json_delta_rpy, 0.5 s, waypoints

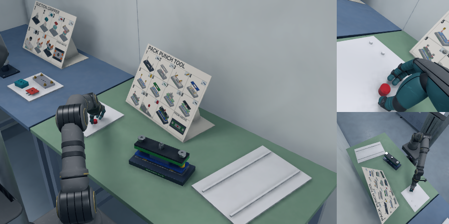R 468 465 29, -8 30 -95, 97 26 0, 33, tips 13 17 104, 20 62 105, 5 63 105. Base. Camera -319 -734 1013, 60 57 -56, 69 -73 -1

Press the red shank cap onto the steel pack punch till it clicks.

{"arm": {"position": {"x": 0.8, "y": 3.6, "z": -7.7}, "rotation": {"roll": 0.1, "pitch": -0.1, "yaw": 0.0}, "grip": 0.35, "thumb": {"thumb_x": 0.0, "thumb_y": 2.7, "thumb_z": 0.1}, "index": {"index_x": 0.0, "index_y": -3.1, "index_z": 0.0}, "middle": {"middle_x": 0.2, "middle_y": -4.2, "middle_z": -0.2}}, "base": {"forward": 0.0, "left": 0.1, "turn_left": 0.0}}
